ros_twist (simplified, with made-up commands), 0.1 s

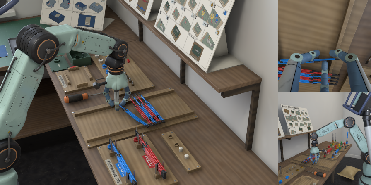R 460 186 31, -4 -1 -100, 32 95 -3, 31, tips 0 -24 146, 20 12 147, -20 12 147. Base. Camera 73 -1149 952, 29 80 -53, 93 -36 -4

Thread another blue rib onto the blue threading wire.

twist: {linear: {x: 0.046, y: -0.049, z: -0.004}, angular: {x: -0.01, y: -0.04, z: 0.33}}
gripper: {position: 0.032}
thumb: {thumb_x: 0.000, thumb_y: 0.000, thumb_z: 0.000}
index: {index_x: 0.000, index_y: 0.000, index_z: 0.000}
middle: {middle_x: 0.000, middle_y: 0.000, middle_z: 0.000}
cmd_vel: {linear: {x: 0.000, y: 0.000}, angular: {z: 0.00}}
